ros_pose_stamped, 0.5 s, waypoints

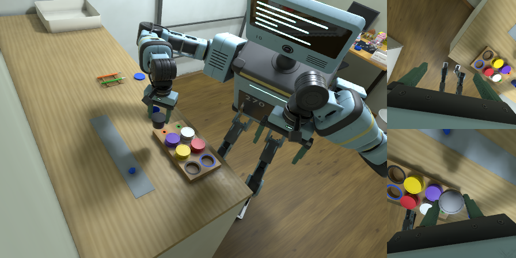R 473 -305 136, 1 0 -100, 28 -96 0, 56. L 487 111 282, 0 0 -100, 0 -100 0, 110. Base. Camera 1060 88 791, -66 -28 -70, -52 84 16
right_pose: {position: {x: 0.4734, y: -0.3053, z: 0.1363}, orientation: {x: 0.990, y: 0.141, z: 0.003, w: 0.001}}
right_gripper: {position: 0.0560}
left_pose: {position: {x: 0.4868, y: 0.1114, z: 0.2816}, orientation: {x: 1.000, y: 0.001, z: 0.000, w: 0.001}}
left_gripper: {position: 0.1100}
base: {forward: 0.0000, left: 0.0000, turn_left: 0.000}

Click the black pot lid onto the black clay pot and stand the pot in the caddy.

right_pose: {position: {x: 0.4732, y: -0.3048, z: 0.1366}, orientation: {x: 0.990, y: 0.141, z: 0.003, w: 0.001}}
right_gripper: {position: 0.0438}
left_pose: {position: {x: 0.4865, y: 0.1120, z: 0.2817}, orientation: {x: 1.000, y: 0.001, z: 0.000, w: 0.001}}
base: {forward: 0.0025, left: 0.0139, turn_left: 0.009}
